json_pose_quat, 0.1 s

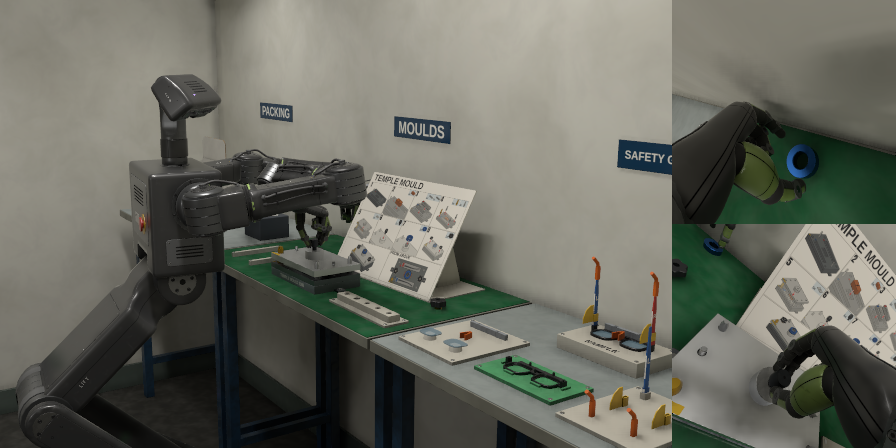R 400 59 108, 11 0 -99, 99 13 11, 16, tips 14 31 124, 23 62 125, 6 62 124, -11 43 56, -22 42 51. L 663 360 50, 0 0 -100, -56 -83 0, 39, tips 15 -9 124, 15 -84 125, 6 -43 75, -10 -40 66, -21 -39 60. Base. Camera -385 -1927 600, 38 90 -20, 92 -39 -1
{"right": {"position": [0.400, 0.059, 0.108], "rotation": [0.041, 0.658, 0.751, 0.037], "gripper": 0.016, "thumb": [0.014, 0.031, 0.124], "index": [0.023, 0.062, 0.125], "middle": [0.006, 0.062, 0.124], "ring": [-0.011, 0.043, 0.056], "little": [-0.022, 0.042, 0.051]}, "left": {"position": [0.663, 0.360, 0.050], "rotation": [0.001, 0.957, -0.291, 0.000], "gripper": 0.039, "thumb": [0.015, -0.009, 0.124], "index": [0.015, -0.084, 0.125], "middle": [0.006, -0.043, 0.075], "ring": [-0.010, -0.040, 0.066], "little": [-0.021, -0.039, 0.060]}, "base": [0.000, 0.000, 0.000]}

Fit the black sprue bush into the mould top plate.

{"right": {"position": [0.400, 0.060, 0.101], "rotation": [0.040, 0.658, 0.751, 0.035], "gripper": 0.001, "thumb": [0.017, 0.049, 0.119], "index": [0.022, 0.051, 0.122], "middle": [0.006, 0.055, 0.122], "ring": [-0.010, 0.043, 0.056], "little": [-0.021, 0.041, 0.051]}, "left": {"rotation": [0.001, 0.957, -0.292, -0.001]}}
